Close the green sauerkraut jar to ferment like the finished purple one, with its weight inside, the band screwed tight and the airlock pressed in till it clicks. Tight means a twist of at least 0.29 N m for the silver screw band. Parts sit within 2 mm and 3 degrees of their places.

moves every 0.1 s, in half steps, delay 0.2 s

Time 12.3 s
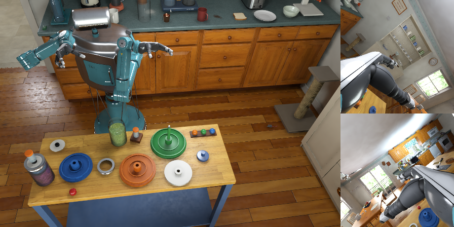C548 R393694511577509437439484423096t515488623i521606624m504606625e309731556 L499688519550491414414489451096t515512623i521394624m504394625e445756519

hold
R500496502e508506497 L500496502
R500486502e523522492 L500486502e486486507
R502472504e535524491 L502474504e479476514
R500462504e538514497 L502464504e481468517
R500452502498500500500e540504501 L500454504498500500500e485460517
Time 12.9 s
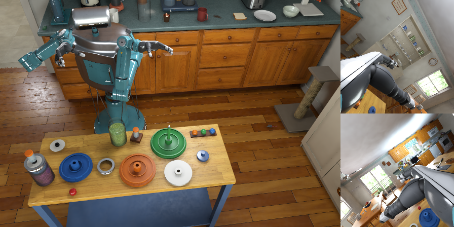C548 R393691511577509437439484423096t515488623i521606624m504606625e314734555 L499684520550491414414489451096t515512623i521394624m504394625e443753520

R500448500e540496503 L500448502e485452515
R500454500e534490505 L500454500e489458515
R500460500e527486508 L500458500e491464517
R502460500e525482510 L500460500e493466517
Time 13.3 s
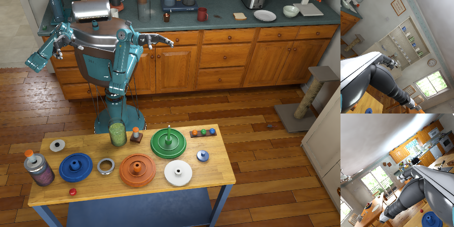C548 R393680512577509437439483423096t515488623i521606624m504606625e322733556 L499674520550490414414488451096t515512623i521394624m504394625e440743524

R500460500e523480510 L500460500e493464517
R500462500e521480510 L500462498e493466517
R500462498e523480510 L498462498e493466517
R500460500e525478510 L498460500e493464515
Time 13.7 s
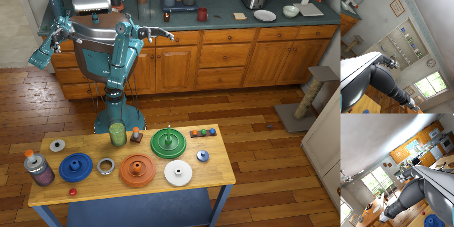C548 R393671512577509437439483423096t515488623i521606624m504606625e327729558 L499665520550490414414488451096t515512623i521394624m504394625e438736527

R500460500e523478510 L500460500e495462514
R500460498e525476510 L500458498e493460515
R500460498e527476510 L500458498e493460515
R500462498e527478510 L500462498e493464515
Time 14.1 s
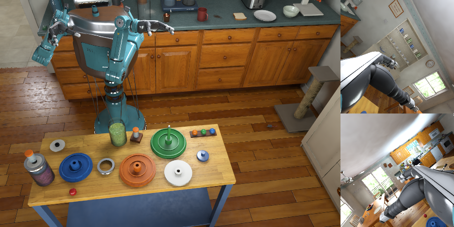C548 R393662512577509437439483423096t515488623i521606624m504606625e332724560 L499656520550490414414488451096t515512623i521394624m504394625e437727530

R500462498e531480510 L500464498e491464515
R500464498e537482511 L500464498502500500500e489464515
R498470498e535488513 L500468498e489470517
R500482498e535496513 L500480498e489482515
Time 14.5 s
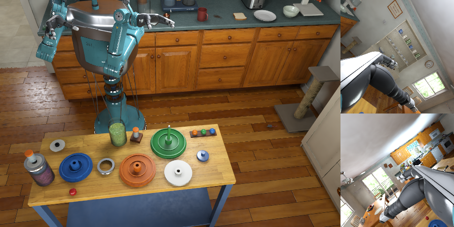C548 R393654511577509437439483423096t515488623i521606624m504606625e338720563 L499648520550491414414489451096t515512623i521394624m504394625e435719533

R500494498e533506508 L498494498e491494509
R500500498502500500500e520506503 Le494500502
hold
hold
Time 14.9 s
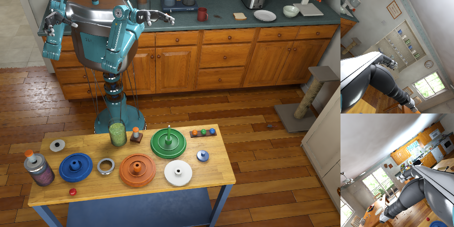C548 R393652511577509437439484423096t515488623i521606624m504606625e344720565 L499646519550491414414489451096t515512623i521394624m504394625e433717536

hold
B501501500
B506507500
B514517500
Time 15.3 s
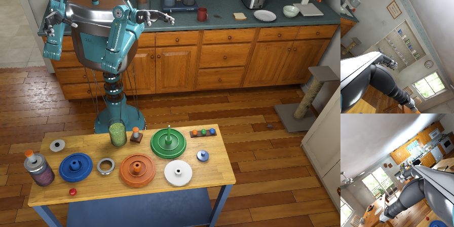C548 R393652511577509437439484422096t515488623i521606624m504606625e345720564 L499645519550491414414489451096t515512623i521394624m504394625e433717535

L506502494 B523527500
B530536500
B535542500
B537544501
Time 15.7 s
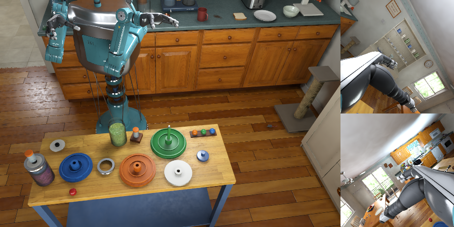C548 R401652499577509437439484422096t515488623i521606624m504606625e353720552 L507645507550491414414489451096t515512623i521394624m504394625e441717523

B536544501
B533540500
B528533500
B521524500
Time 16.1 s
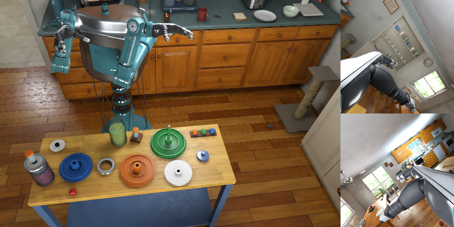C548 R416652477577510437439484422096t515488623i521606624m504606625e367720531 L522646486551491414414489450096t515512623i521394624m504394625e456717503

B512514500
hold
hold
hold
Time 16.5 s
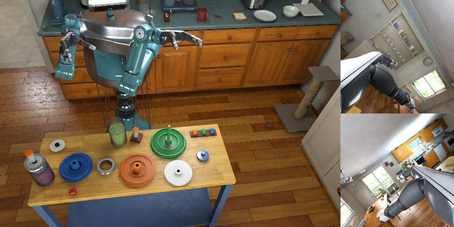C548 R421652469577510437439484422096t515488623i521606624m504606625e373720523 L528646478551491414414489450096t515512623i521394624m504394625e461717495

hold
hold
hold
hold
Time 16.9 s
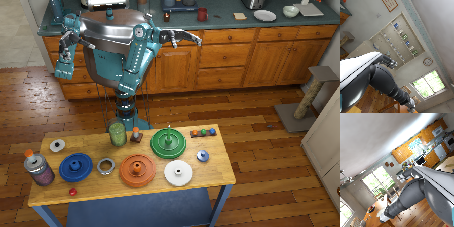C548 R421652470577510437439484422096t515488623i521606624m504606625e372720524 L527645479551491414414489450096t515512623i521394624m504394625e461717495

hold
hold
hold
Li499500500m500504500
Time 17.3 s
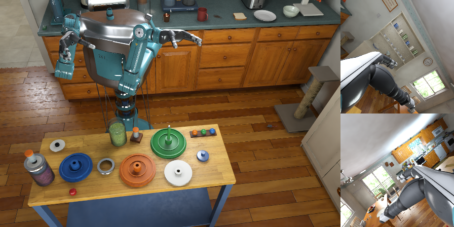C548 R421652470577510437439484422096t515488623i521606624m504606625e372720524 L527645479551491414414489450096t515512623i521394624m504394625e461717495

Li498500500m500524497
Li496500500m501550480
Li495500500m502554456
Lm502533457
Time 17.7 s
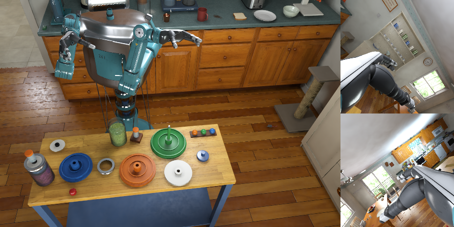C548 R421652470577509437439484422096t515488623i521606624m504606625e372720524 L527645479551491414414489450089t515512623i519395624m504422620e461717495

Lm501512474
hold
Lm500501495
hold
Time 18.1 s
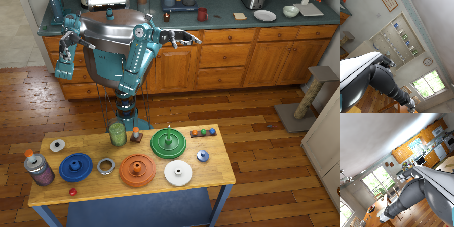C548 R421652470577509437439484422096t515488623i521606624m504606625e372720524 L527645479551491414414489450071t515512623i515396624m506456578e461717495

Ri499500500m500496500
Ri497500500m500476497
Ri496500500m501450480
Ri495500500m502446456
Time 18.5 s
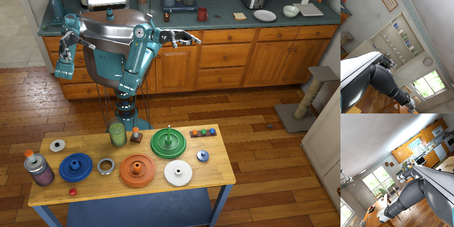C548 R421652470577509437439484422096t515488623i520606624m504598625e372720524 L527645479551491414414489450071t515512623i515396624m506456575e461717495

Rm502467457
Rm501488474
hold
Rm500499495
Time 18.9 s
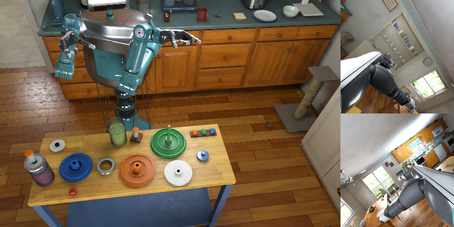C548 R421652470577509437439484422072t515488623i515605624m506545579e372720524 L527645479551491414414489450071t515512623i515396624m506456575e461717495

Rt500501500i500496501 Lt500499501i500502501
R494510500498498504500t500506502i500488502m500500497e478506502 L502510498498498504500t500494501i500508501e510508499
R486526499497494512500t500511501i500483501e446512508 L504522496495494510500t500488502i500512501e526520496
R476546498493490521500t500515501i500486501e417520516 L505538492489488519500t500487501i500512500e538530497
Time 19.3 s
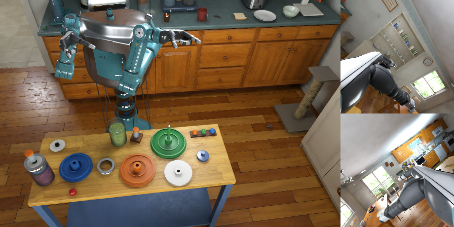C548 R420652470578510438440483422067t515490624i515600625m506544575e371720524 L527646479551491415414487450068t515511623i515400625m506456575e462717495

R468560496492484527500i500489500e410534529 L509550487486484525500t500489501i500510500e546536499
R464568497490482529500t500510500i500495500e417542538 L511556487484484527500t500495499i500511500e544534501
R464568497490482531500t500509500i500496500 L513558489484484529500t500496499i500504500e524526504
R466570499490482531500t500504500i500498500 L511560487484484529500t500493499i500504500e503520508
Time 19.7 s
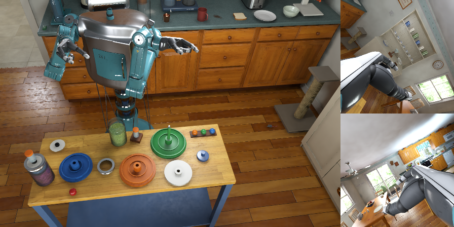C548 R414665470581521445452468418044t515505625i515584626m506544574e353727529 L529656477561492421424468444046t515496625i515415626m506456575e471725495

R464568499490482531500t500503500i500498500 L511558487484482529500t500491500
R464568497490484531500t500499500i500499500 L511558487484482529500t500498500i500506500
R466568497490484531500t500511499i501489499m500500498 L511558487484484529500i499500500
R468570496490482531500t500502500i500499500m500499500 L513558487484484531500t500498500i499500500
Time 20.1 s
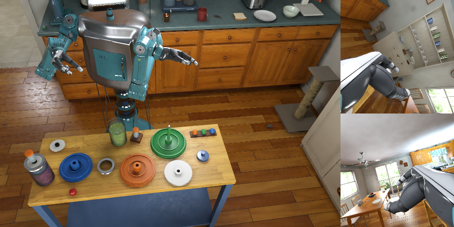C548 R406680469580536452472452417038t515510625i515582626m506544574e337733539 L532669474572497431441446440036t515489625i516420626m506456575e470729497

R466570497490482533500i500502500m500500501 L513558487484484531500t500486499i501513498m500500498
R466570497490482533500m500500501 L511558487484484529500t500501500i500500499m500501500e510504501
R466570499490482531500 L511556487486484529500t500501500i500497500e514506499
R468570498490482531500 L515556487486482529500t500503500m500500501
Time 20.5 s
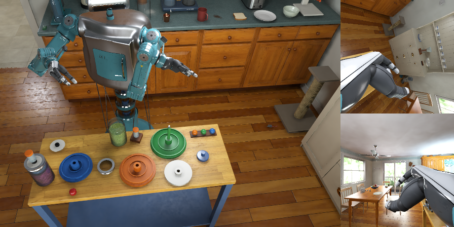C548 R399696469576551459496442419034t515513625i515580625m506544574e324732549 L535682472580505440462427443026t515483625i516427625m506456573e470730498

R466570497490484531500 L513558487484482529500t500500499
R466568497488484531500 L511556487484484529500i500499500
R466568499488482531500 L513556487484484529500e510500497
R468568498490482533500 L515556487484484529500e514500497
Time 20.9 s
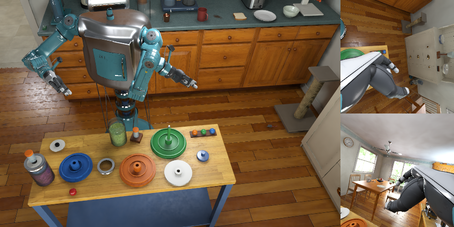C548 R391712468567565463520437425035t515512625i515581625m506544574e316729556 L538695469585517450486415449033t515486624i515420625m506456574e469730498

R470570498490482533500 L515558487484484529500
R468570498490482533500 L513556489484484529500
R468572500490484533500 L513556489484482529500
R468572500490484533500 L513556487484482529500
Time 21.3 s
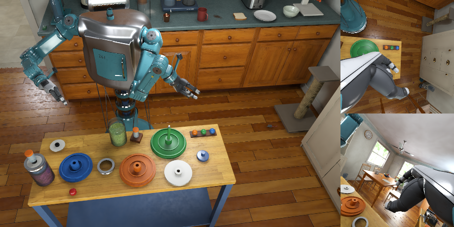C548 R384728468555576466544439434035t515512625i515581625m506544574e314729559 L542708467586529458511409460034t515487624i515420625m506456574e471730497

R470570498490482531500 L515556487484484529500
R470570498488482531500 L515556489482484529500
R470572500488484533500 L515556489482484529500
R468570500490484533500 L513556489484484529500
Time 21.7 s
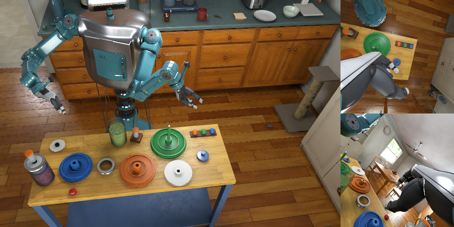C548 R376744468541585465565447446035t515512625i515581625m506544574e315731561 L545721465583543465536410475034t515487624i515420625m506456574e471728496

R468570498490482533500 L515556489484484529500
R468572498490482533500 L515556489484484529500
R468572500490484531500e502502500 L515556489484482529500
R468572500490484531500 L515556489484482529500
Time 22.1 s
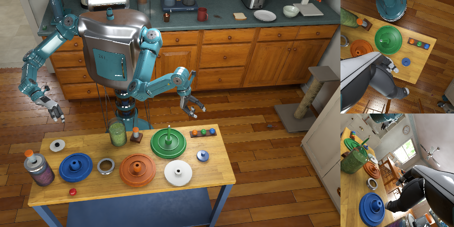C548 R369760468524590462582461459035t515512625i515581625m506544574e316733561 L548734462576556468557418491034t515487624i515420625m506456574e473726495

R468570500490484533500 L517556489484484529500
R470572500490484533500 L517556489484484527500
R470572500490484531500 L515556491484484527500
R468574500490484531500 L515556491482484529500e521480488
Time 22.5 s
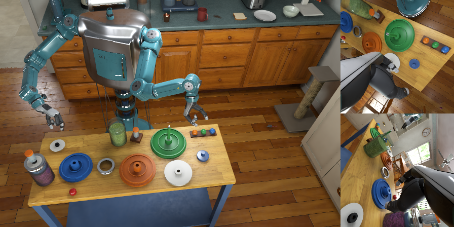C548 R361775467508590457594479473035t515512625i515581625m506544574e317735560 L551747460567568470573432509034t515487624i515420625m506456574e477724493

R468572500490484531500 L515556491482484529500e521472486
R478562500492488525500 L517556489484482529500e527468486
R488552501495494514500 L517558489484482529500e533470488
R494534500498498506500 L517558491484484527500e539472489
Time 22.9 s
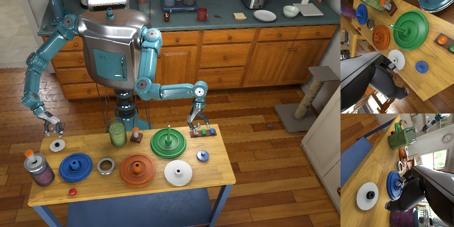C548 R354790467494587451599498485035t515512625i515581625m506544574e320738560 L554760458555578469584452527034t515487624i515420625m506456574e482719491

L518556493484484527500e546478493
L515556491484482529500e552492498
L515558491484482529500
L517558491484484527500
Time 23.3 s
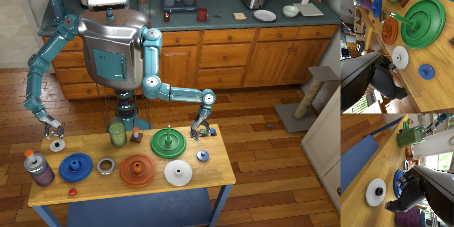C548 R354795467493586450599500486035t515512625i515581625m506544574e321739560 L557773455541584465587475543034t515487624i515420625m506456574e492715489

L518558493484484527500e561508512
L512554495488488521500
L506546496493492513500
L502530498
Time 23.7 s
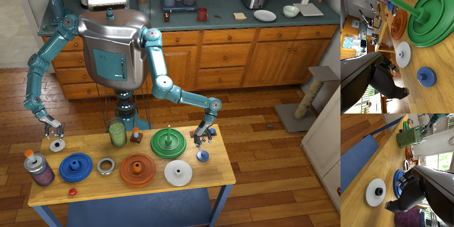C548 R354794467493586450599500486035t515512625i515581625m506544574e321739560 L560786453529587459584497554034t515487624i515420625m506456574e504717492

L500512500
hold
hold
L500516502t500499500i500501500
